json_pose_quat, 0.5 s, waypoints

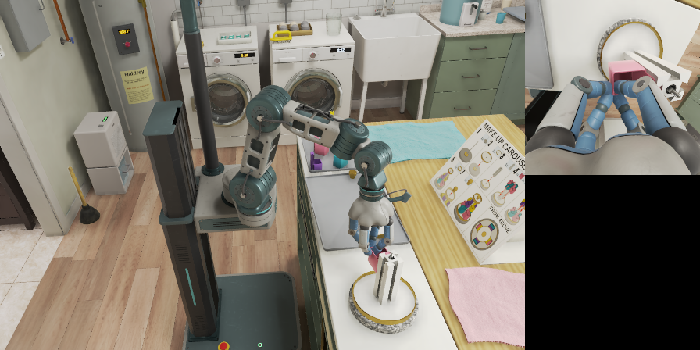R 408 -371 157, 3 -16 -99, -54 -83 12, 4, tips 0 -12 157, 13 0 157, 0 12 157, -9 0 157. Base. Camera 147 -1126 961, -1 81 -59, 100 -3 -5
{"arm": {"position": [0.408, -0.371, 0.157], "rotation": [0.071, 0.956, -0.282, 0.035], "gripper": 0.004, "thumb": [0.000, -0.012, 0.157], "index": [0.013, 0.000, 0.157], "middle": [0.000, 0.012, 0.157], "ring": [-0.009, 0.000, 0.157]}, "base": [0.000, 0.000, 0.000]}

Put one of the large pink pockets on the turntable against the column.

{"arm": {"position": [0.442, -0.362, 0.104], "rotation": [0.078, 0.861, -0.503, 0.019], "gripper": 0.000, "thumb": [-0.001, 0.000, 0.151], "index": [-0.005, 0.000, 0.147], "middle": [-0.002, -0.008, 0.144], "ring": [0.008, 0.000, 0.146]}}
